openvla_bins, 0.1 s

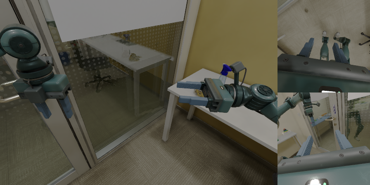R 133 -3 406, -99 -8 13, 15 -59 80, 66. L -242 63 396, 1 81 58, 100 -2 0, 56. Base. Head 0 37. Camera 1404, 0 -80 -60

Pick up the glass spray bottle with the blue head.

128 128 128 128 128 128 154 128 128 128 128 128 128 129 154 123 118 128 128
